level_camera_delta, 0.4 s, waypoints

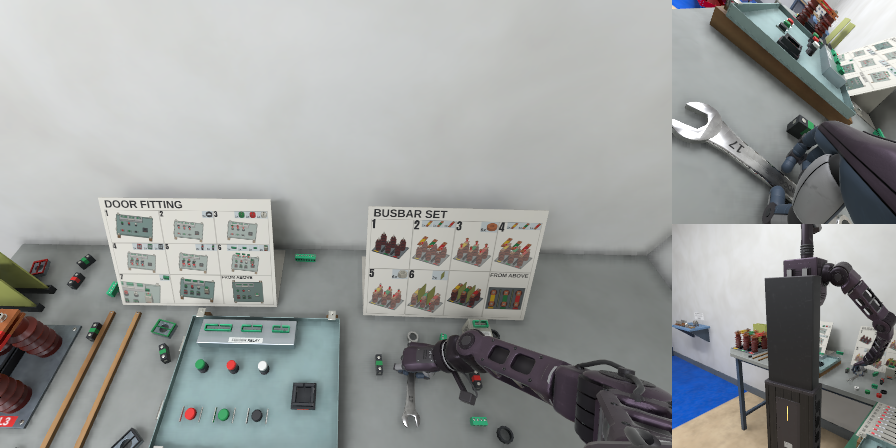R 176 817 243, 0 100 0, -97 0 22, 9, tips 15 23 91, 15 52 91, 5 38 53, -9 36 47, -18 32 46. Base. Head -9 49. Camera 821, 0 75 66, 100 0 0

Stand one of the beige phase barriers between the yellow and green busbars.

R500500500500500500510t499494500i499509499m500499507r500498506l501501503 B500500500
